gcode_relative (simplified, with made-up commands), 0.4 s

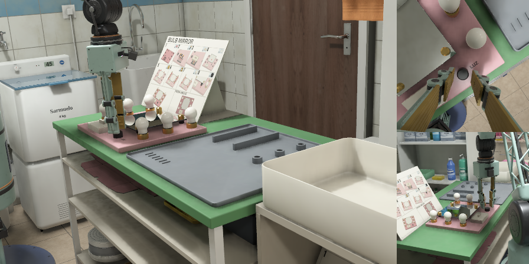R 379 -538 63, 0 0 -100, -70 -71 0, 42. Base. Camera -161 -1902 430, 50 82 -27, 84 -53 -7

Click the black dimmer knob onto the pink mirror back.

G91 G1 X0.4 Y-0.6 Z75.9 A0.0 B0.2 C0.1 S81.7
